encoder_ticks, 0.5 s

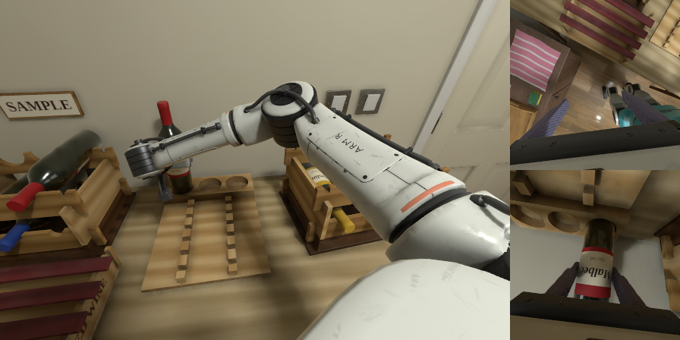R joints 99 21 -120 72 44 -71 -76, 738 -278 148, 71 -49 -51, 57 82 0, 75. L joints -9 126 44 109 135 -103 42, 321 300 359, 0 0 -100, 0 -100 0, 128. Torso joints 384. Base. Head -43 34. Camera 137 -61 511, 60 -56 -57, -68 -73 0
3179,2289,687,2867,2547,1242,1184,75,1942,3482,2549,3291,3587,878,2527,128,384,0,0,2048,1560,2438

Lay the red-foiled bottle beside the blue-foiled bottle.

3213,2297,697,2891,2560,1221,1168,64,1946,3478,2549,3295,3587,877,2528,128,384,0,0,2048,1560,2438
